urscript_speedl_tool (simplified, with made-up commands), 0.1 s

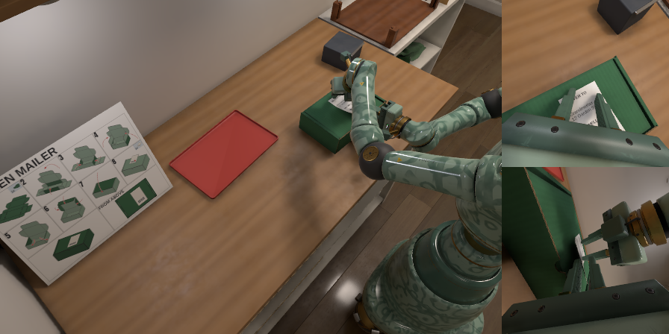R 359 889 879, -68 14 72, -9 -99 10, 14. L 301 898 948, -4 86 50, 100 1 5, 36. Base. Camera 989, 0 81 59, 100 0 0

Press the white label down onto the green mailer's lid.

right: speedl(in_tool([-0.016, 0.014, -0.093, 0.00, 0.00, 0.00]), a=5)
right: rq_move(222)
left: speedl(in_tool([0.000, 0.000, 0.000, 0.00, 0.00, 0.00]), a=5)
left: rq_move(171)
set_base([0.000, 0.000, 0.00])
